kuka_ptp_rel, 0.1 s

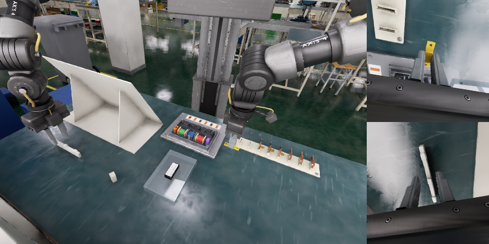R joints 76 42 -122 70 -47 3 44, 524 -438 56, 0 0 -100, -98 20 0, 30. L joints 72 18 -119 108 -62 -27 75, 369 144 67, 0 0 -100, 98 -22 0, 12. Torso joints 921. Base. Camera 837 92 502, -75 -20 -62, -29 96 3

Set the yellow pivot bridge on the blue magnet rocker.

L: PTP_REL {A1 0.60, A2 -2.07, A3 -0.10, A4 0.12, A5 -0.48, A6 0.74, A7 -5.51}
L: GRIP(7.9)
